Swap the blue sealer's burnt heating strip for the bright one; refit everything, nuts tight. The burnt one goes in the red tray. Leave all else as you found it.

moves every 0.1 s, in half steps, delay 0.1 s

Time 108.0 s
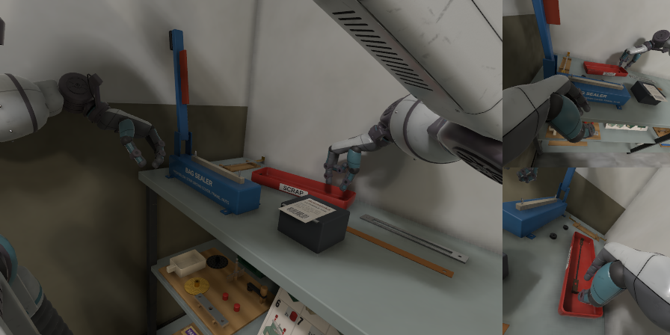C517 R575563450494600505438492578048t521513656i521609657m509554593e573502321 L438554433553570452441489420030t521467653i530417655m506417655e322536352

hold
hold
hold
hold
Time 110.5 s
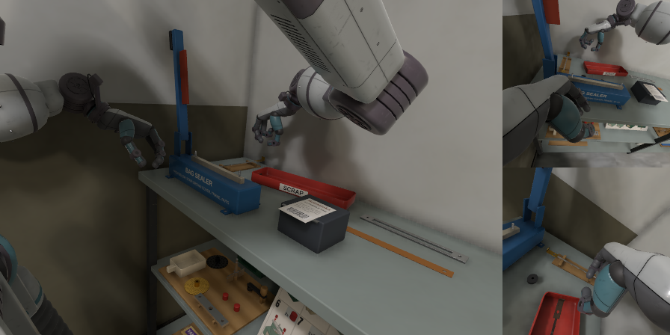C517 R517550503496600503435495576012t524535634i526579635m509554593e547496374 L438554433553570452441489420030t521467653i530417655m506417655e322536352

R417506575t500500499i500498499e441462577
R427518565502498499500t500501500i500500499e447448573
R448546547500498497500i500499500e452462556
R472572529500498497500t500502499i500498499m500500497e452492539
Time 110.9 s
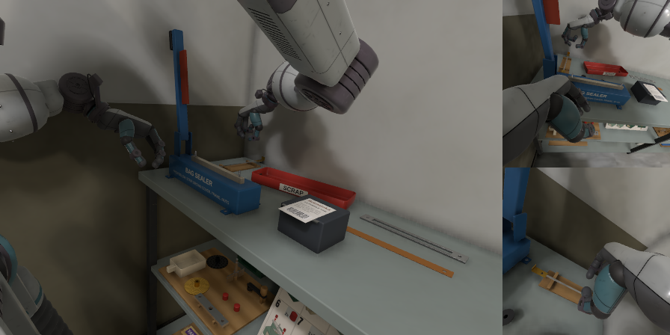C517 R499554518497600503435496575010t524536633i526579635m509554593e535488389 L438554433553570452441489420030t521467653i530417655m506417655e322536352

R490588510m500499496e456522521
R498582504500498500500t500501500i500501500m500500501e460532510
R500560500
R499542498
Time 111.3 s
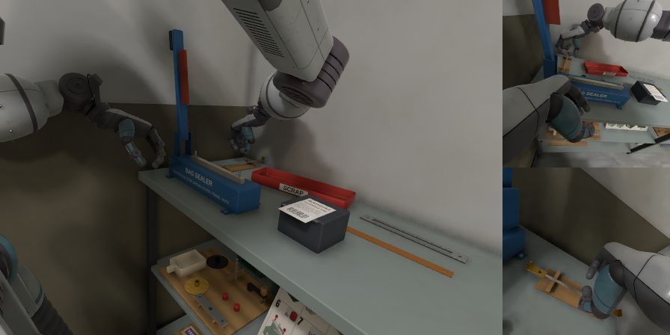C517 R498569520497600502434496575008t524537633i526578634m509554591e527493393 L438554433553570452441489420030t521467653i530417655m506417655e322536352

R503514500
hold
hold
R500502500
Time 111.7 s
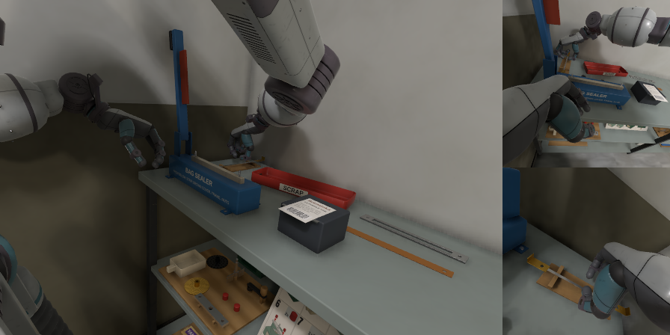C517 R498572520497600503434496575009t524537633i526579635m509554593e526494393 L438554433553570452441489420030t521467653i530417655m506417655e322536352

hold
hold
hold
R500504500
R500512500
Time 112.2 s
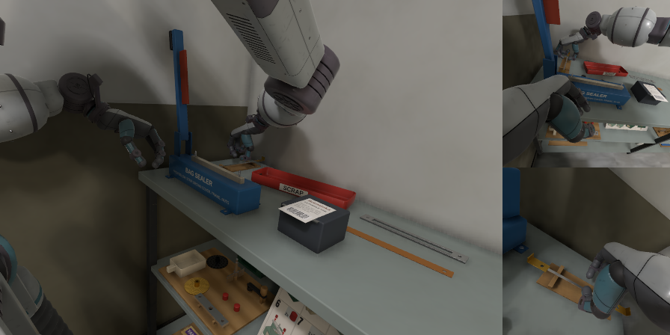C517 R498573520497600503434496575009t524537633i526579635m509554593e525494393 L438554433553570452441489420030t521467653i530417655m506417655e322536352

R500520500
R500524500
R500522500
R500518500
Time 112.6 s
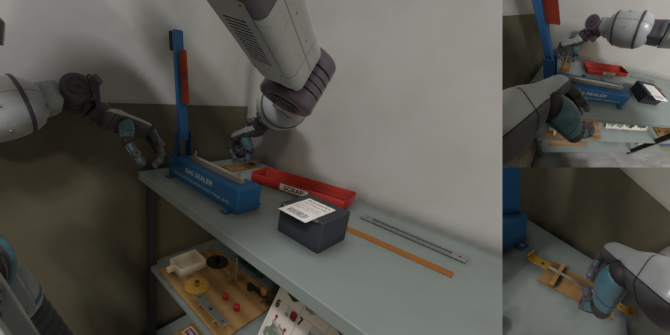C517 R498577520497600503434496575009t524537633i526579635m509554593e523496393 L438554433553570452441489420030t521467653i530417655m506417655e322536352

R500510500
hold
hold
Rt500503500i500497500
Rt500505500i500496500
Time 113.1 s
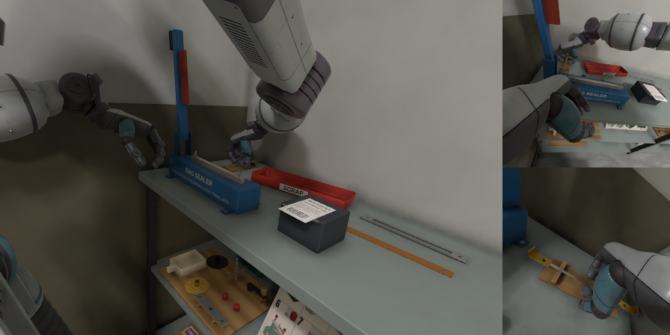C517 R498578520497600503434496575008t524538633i526579635m509554593e522496393 L438554433553570452441489420030t521467653i530417655m506417655e322536352

Ri500496500
Rt500503500i501496500
Rt500502500i501496500
Rt500502500i501496500
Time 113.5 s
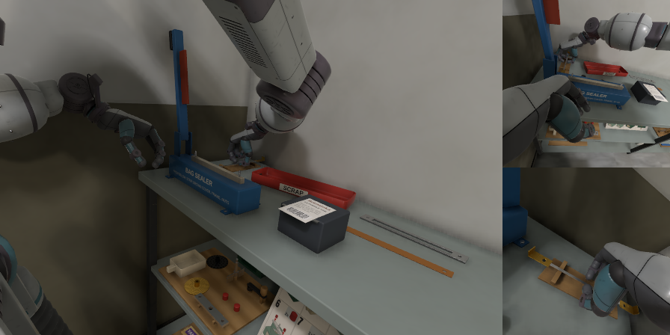C517 R498578520497600503434496575001t524542633i527573635m509554593e522496393 L438554433553570452441489420030t521467653i530417655m506417655e322536352

Rt500503500i500496500
Rt500504500i500496500
Rt500504500i500496500
Rt500504500i500496500
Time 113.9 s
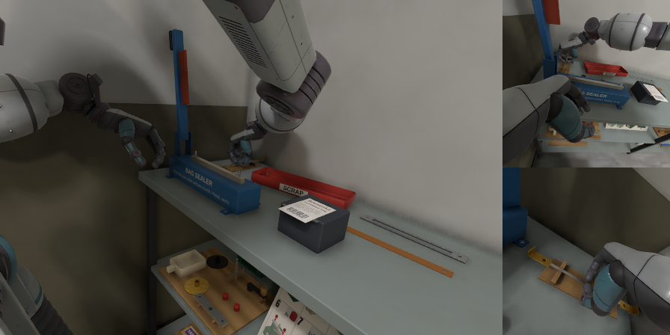C517 R498578520497600503434496575000t524546633i527569635m509554593e522496393 L438554433553570452441489420030t521467653i530417655m506417655e322536352

Rt500504500i500496500
Rt500500499i500499499
Rt500501498i500498498m500500497
Rm500499496
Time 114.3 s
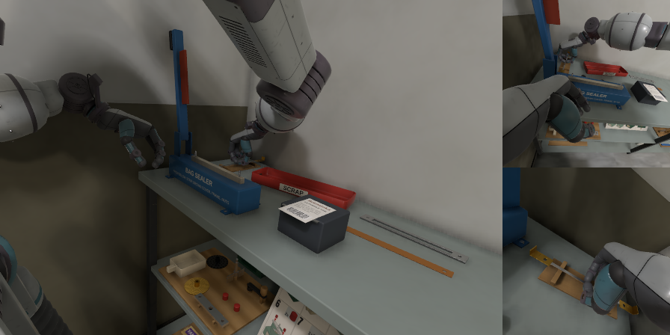C517 R498578520497600503434496575000t524547633i527567635m509554593e522496393 L438554433553570452441489420030t521467653i530417655m506417655e322536352

Rt500503499i500497499
Rm500500496
Rm500500496
Rm500500496
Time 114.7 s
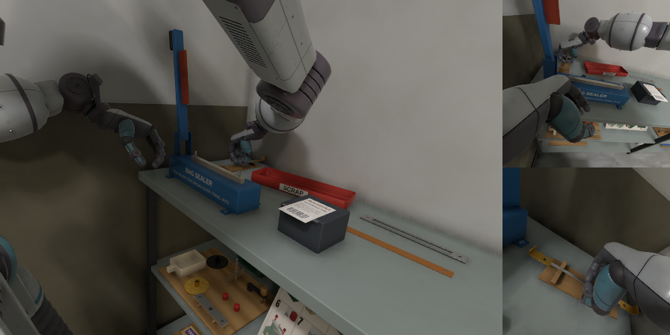C517 R498578520497600503434496575000t524547633i528567635m509554588e522496393 L438554433553570452441489420030t521467653i530417655m506417655e322536352

Rm500500497
hold
R500500500
R500496500
R500490500t501502499m500501499
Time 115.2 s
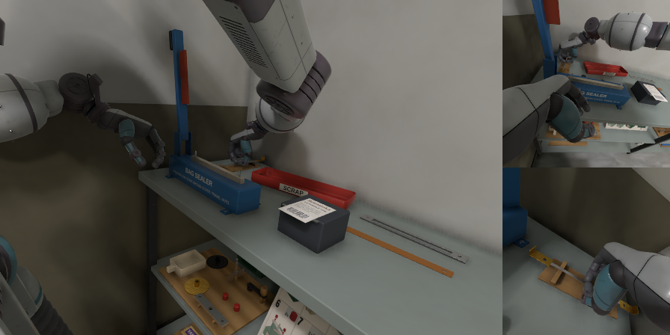C517 R498578520497600503434496575000t524548633i527567635m509554584e522496393 L438554433553570452441489420030t521467653i530417655m506417655e322536352

R500484500
R500482500
R502482499
R500484500
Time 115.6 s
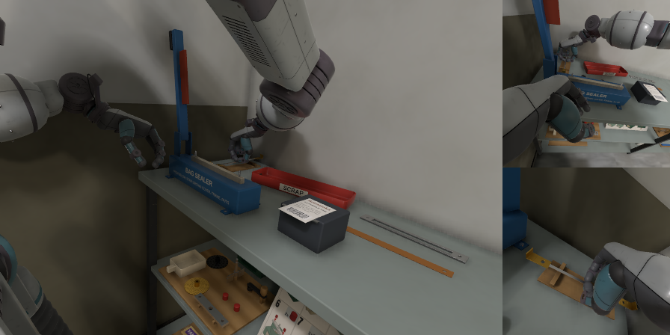C517 R498575520497600503434496575000t524547633i528567635m509555583e524495393 L438554433553570452441489420030t521467653i530417655m506417655e322536352

R500486500
hold
R500496500
hold
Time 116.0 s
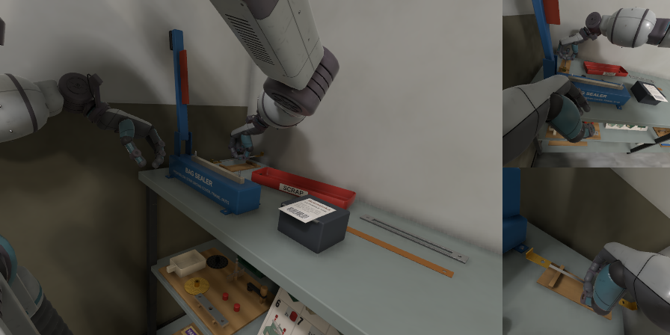C517 R498573520497600503434496575000t524547633i528567635m509555583e525494392 L438554433553570452441489420030t521467653i530417655m506417655e322536352

hold
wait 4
R500492500
R500482500
R500460500e523476498
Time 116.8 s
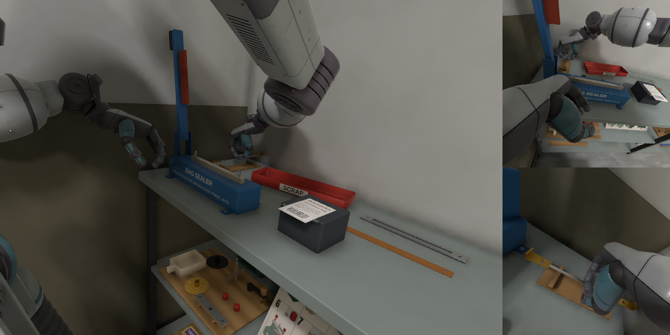C517 R498571520497600503434496575000t524547633i528567635m509555583e526494392 L438554433553570452441489420030t521467653i530417655m506417655e322536352

R500440500
R503418498
R501410492500504500500
R495418474500510500500
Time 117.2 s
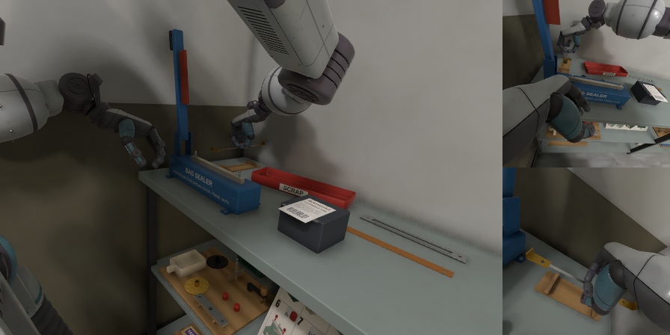C517 R498556519498600503434496575000t524547633i528567635m509555583e534487391 L438554433553570452441489420030t521467653i530417655m506417655e322536352

R489440453500518500500e579464453
R485470426500528500500
R480488407498536501500
R477500397498540501500
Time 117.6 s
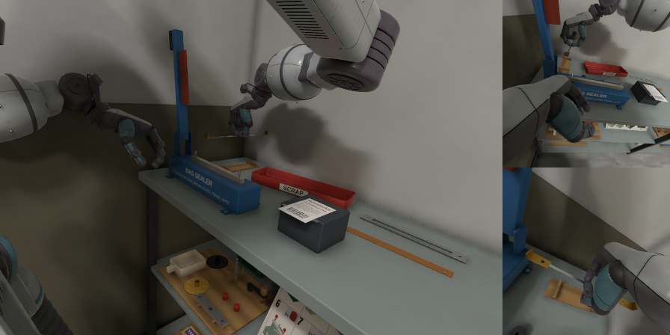C517 R495548506499600503449497586000t524547633i528567635m509555583e551480379 L438554433553570452441489420030t521467653i530417655m506417655e322536352

R474500396500540503500
R474498399500540503500
R474500399498540501500
R474500399498540501500
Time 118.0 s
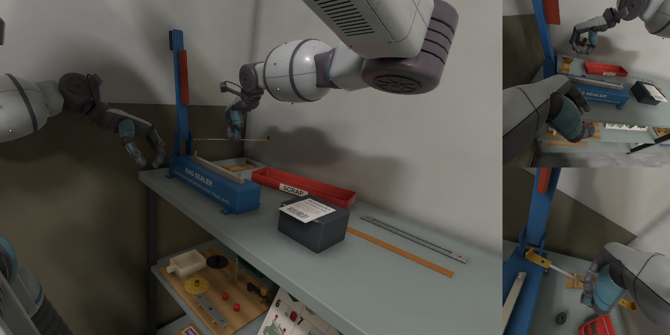C517 R490548485499600504475496597000t524547633i528567635m509555583e563482364 L438554433553570452441489420030t521467653i530417655m506417655e322536352

R474500399498540501500
R478502404497542500500
R479502413499542498500e503536468
R483502430499542498500
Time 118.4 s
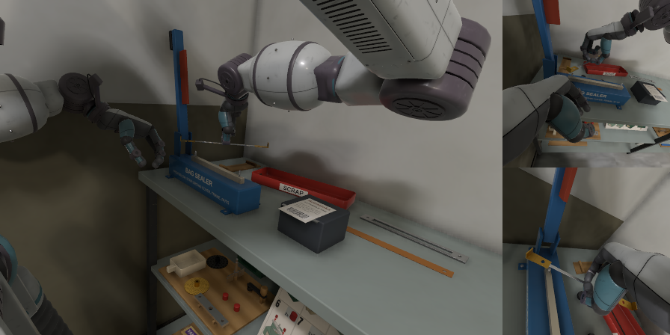C517 R486548466500600505503495600000t524547633i528567635m509555583e566491354 L438554433553570452441489420030t521467653i530417655m506417655e322536352

R487500450497540500500
R490502470496540498500
R493502480496540498500
R494502485496540498500e471526524
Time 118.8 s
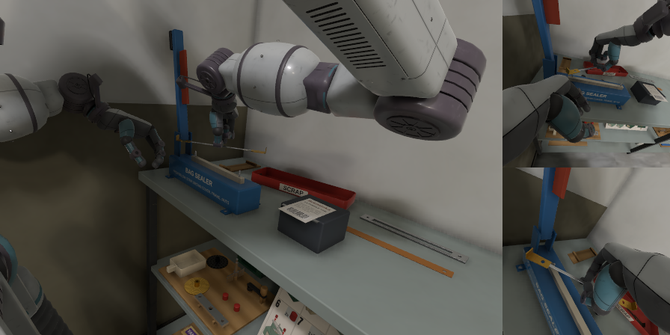C517 R484548458501600504531496595000t524547633i528567635m509555583e562497354 L438554433553570452441489420030t521467653i530417655m506417655e322536352

R495502484497540500500e471524524
R495502484499542498500e468524527
R495504484498542497500
R494502485498540497500
